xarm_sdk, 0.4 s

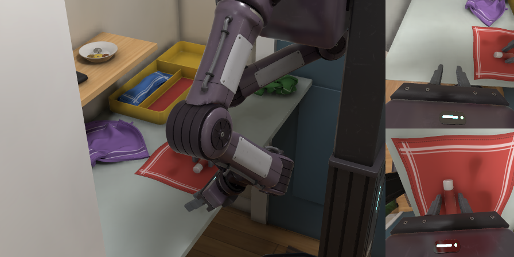R 307 21 19, 0 1 -100, 100 0 0, 40. L 215 238 70, 70 0 -71, 0 -100 0, 33. Base. Camera -323 1167 995, 42 -72 -55, -88 -48 -3
right.set_servo_cartesian([306.6, 21.4, 19.5, -180.0, -0.3, 89.9])
right.set_gripper_position(310)
left.set_servo_cartesian([215.3, 237.9, 69.6, -179.8, -44.8, -0.4])
left.set_gripper_position(255)
base.move(0.0, 0.0, 0.0)

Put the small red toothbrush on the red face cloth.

right.set_servo_cartesian([307.6, 20.7, 45.0, -180.1, -0.3, 89.9])
left.set_servo_cartesian([215.2, 237.9, 69.5, -179.9, -44.8, -0.3])
base.move(0.0, -0.1, 0.0)
